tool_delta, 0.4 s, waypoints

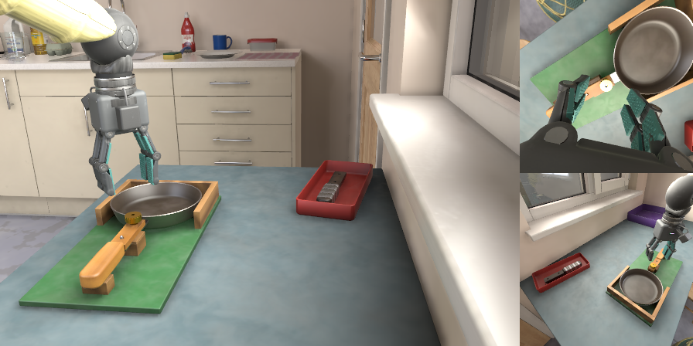R -232 273 768, 1 100 0, 80 -1 59, 65. Camera 409, -1 33 94, 100 3 0

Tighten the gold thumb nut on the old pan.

R500500452500500500506
